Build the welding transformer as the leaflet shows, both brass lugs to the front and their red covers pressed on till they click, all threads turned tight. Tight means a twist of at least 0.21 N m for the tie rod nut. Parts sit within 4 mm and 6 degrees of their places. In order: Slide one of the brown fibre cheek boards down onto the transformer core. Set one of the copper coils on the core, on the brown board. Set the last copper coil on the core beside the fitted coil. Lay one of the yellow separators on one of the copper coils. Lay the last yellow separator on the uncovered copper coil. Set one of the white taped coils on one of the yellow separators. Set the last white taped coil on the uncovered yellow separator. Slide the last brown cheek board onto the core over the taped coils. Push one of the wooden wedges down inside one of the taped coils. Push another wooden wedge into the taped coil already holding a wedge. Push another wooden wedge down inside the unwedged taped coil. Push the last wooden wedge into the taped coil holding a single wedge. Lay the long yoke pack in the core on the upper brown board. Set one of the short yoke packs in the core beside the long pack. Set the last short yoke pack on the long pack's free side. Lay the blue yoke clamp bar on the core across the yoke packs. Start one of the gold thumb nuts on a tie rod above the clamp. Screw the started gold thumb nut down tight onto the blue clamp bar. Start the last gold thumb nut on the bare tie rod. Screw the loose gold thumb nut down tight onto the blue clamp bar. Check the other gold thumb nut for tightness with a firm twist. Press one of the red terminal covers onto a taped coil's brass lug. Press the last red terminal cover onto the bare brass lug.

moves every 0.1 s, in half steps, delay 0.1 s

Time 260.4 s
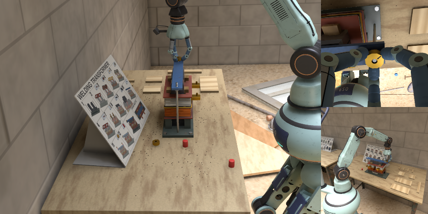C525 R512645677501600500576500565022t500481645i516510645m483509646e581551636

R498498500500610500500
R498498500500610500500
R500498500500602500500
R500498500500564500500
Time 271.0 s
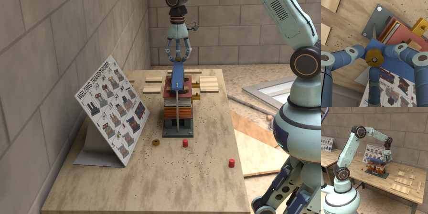C525 R512645677501600499518499402035t500474647i522512647m478512646e581551636

R500500500500398502500
R500500500500436502500
R500500500502478500500
hold
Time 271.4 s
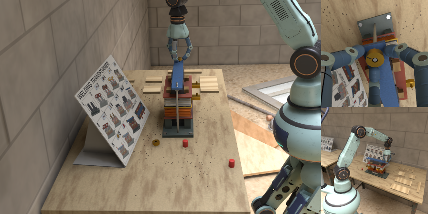C525 R512645677500600499569499428035t500474647i522512647m478512646e581551636

R500500500500500500500
hold
hold
Rt500506500i495497500m505498500
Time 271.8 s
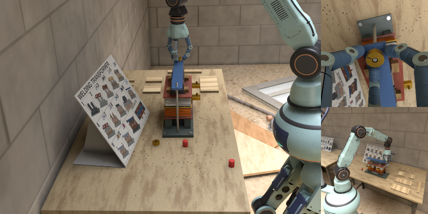C525 R512645677501600500570499429035t500474647i522512647m478512646e581551636

R500498500i491495500m509495500
Rt500506500i495498500
R500500500500508500500t500506500i495497500m504498500
R500500500500546500500t500504498i496498498m503499498
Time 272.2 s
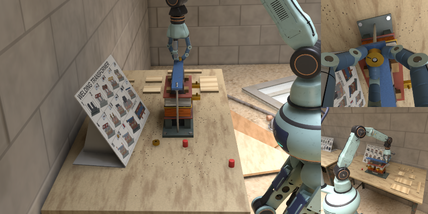C525 R512645677500600500569500427024t500480648i518510647m483510647e581551636

R500500500500586500500t500507496i490495495m508495495
R500500500500606500500t500510495i484493492m513491493
R500500500498608500500t500511495i484493492m513490493
R498500500498610500500
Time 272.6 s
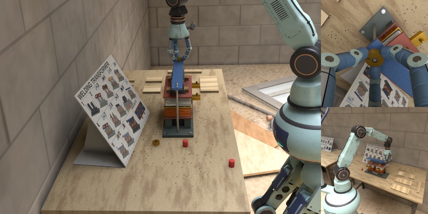C525 R512645677500600500503500400021t500481646i517508647m484510646e581551636

R498498500500610500500
R498498498500610500500
R498500500500610500500i484495492
R498498500498610500500
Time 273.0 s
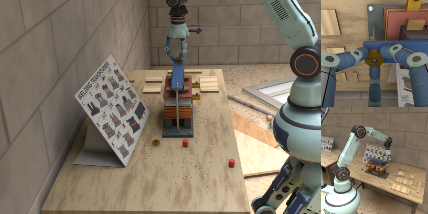C525 R512645677500600500428500430021t500481646i517508647m484510646e581551636

R498498500498608500500
R498498500500610500500
R498498500500612500500
R498498500500610500500
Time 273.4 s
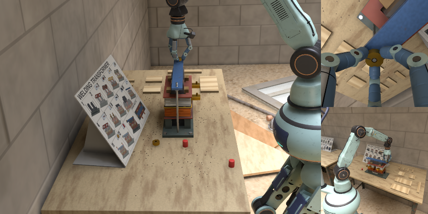C525 R512645677500600500400500505021t500481646i517508646m484509646e581551636

R498498500500610500500i484496493m513491493
R500498500498610500500
R500498502498610500500
R500498502500610500500
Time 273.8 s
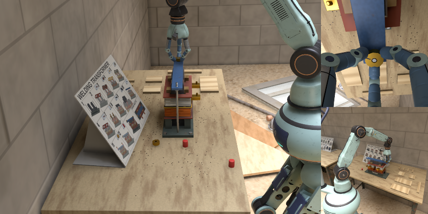C525 R512645677500600499437501578021t500481646i516509647m484509647e581551636

R500498500500610500500
R500498500500610500500
R500498500500610500500
R500498500500608500500
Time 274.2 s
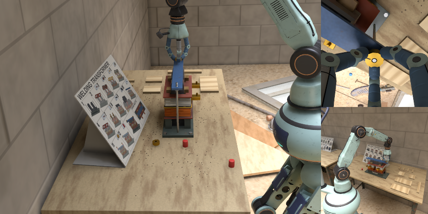C525 R512645677500600500514500599021t500481646i516509647m483509647e581551636

R500498500500610500500
R500498500500610500500
R500498500500610500500
R500498500500608500500
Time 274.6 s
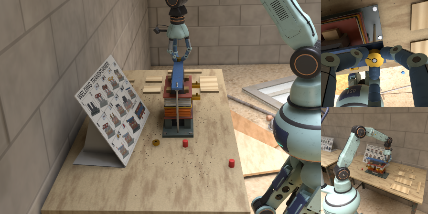C525 R512645677501600500576500564021t500482646i516509647m483510647e581551636

R500498500500610500500
R500498500500608500500
R500498498500602500500
R500498498500564500500
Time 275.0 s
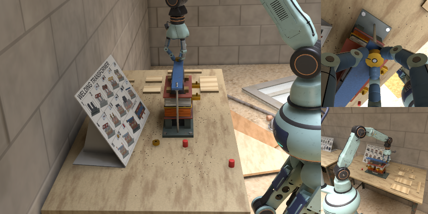C525 R512645677501600500598499480021t500482646i516509647m484510647e581551636

R500498498500524500500
hold
hold
Rt500507497i488497495m511492494
R500498500500492502500t500502499i496499498m504497498
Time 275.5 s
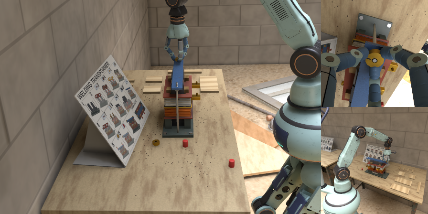C525 R512645677501600500595499469021t500482646i516509647m484510647e581551636

R500498500500454502500t500499500i501500500m499501500
R500498498500412500500t500497500i503501500m497502500
R500498498500394500500t500495500i505502500m496503500
R500500500502390500500t500494500i506503500m496503500
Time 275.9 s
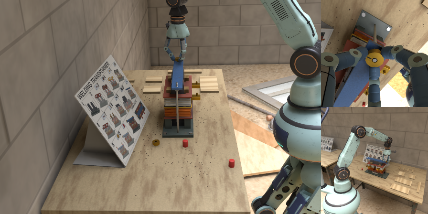C525 R512645677500600500600500503025t500480647i518510647m482510647e581551636

R500500500502390500500t500496500i504502500
R500500500500390500500i502501500m499501500
R500500500500390500500
R500500502500392500500
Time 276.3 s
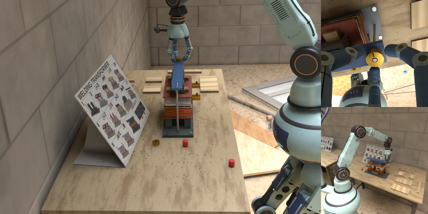C525 R512645677500600500565500576036t500474647i523513647m478513647e581551636

R500500500500390500500
R500500500500390500500
R500500500500390500500
R500500500500390500500
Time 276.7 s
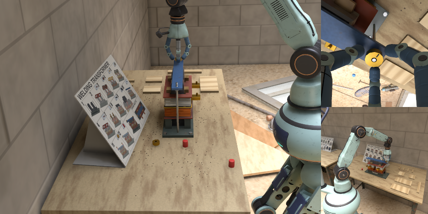C525 R512645677500600500489500599035t500475647i523513647m478513647e581551636

R500500500500390500500
R500500500500388500500
R500500500500390500500
R500500500500390500500
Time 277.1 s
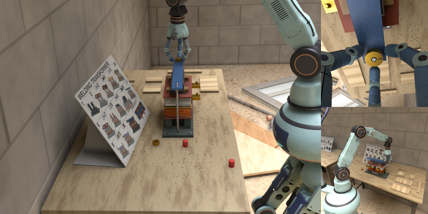C525 R512645677500600499413501550035t500475647i523513647m478513647e581551636

R500500500500390502500
R500500500502392502500
R500500500502390500500
R500500500500390500500
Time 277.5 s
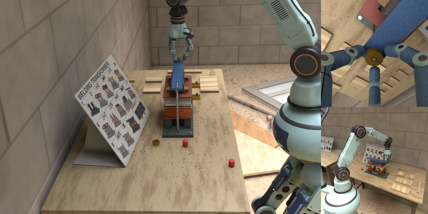C525 R512645677500600500402500480035t500475647i523513647m478513647e581551636

R500500500500390500500
R500500500502392500500
R500500500502390500500
R500500500500390500500
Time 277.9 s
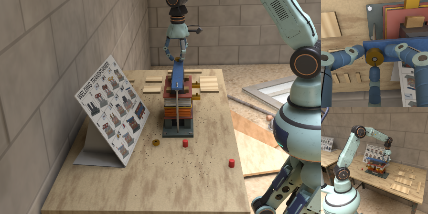C525 R512645677500600500458500409035t500475647i523513647m478513647e581551636

R500500500500390500500
R500500500500390500500
R500500500500390500500
R500500500502398502500
